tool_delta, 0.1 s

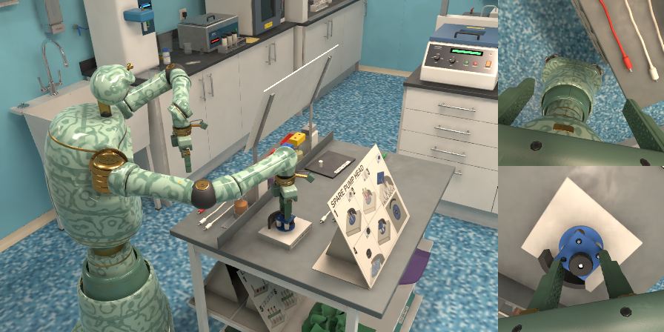R 86 935 1322, 0 100 1, 26 1 -97, 44. L -274 860 1564, 0 100 0, 26 0 -97, 110. Base. Camera 1030, -2 49 87, 100 4 0

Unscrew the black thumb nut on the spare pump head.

R501500501499500500478 B500500500
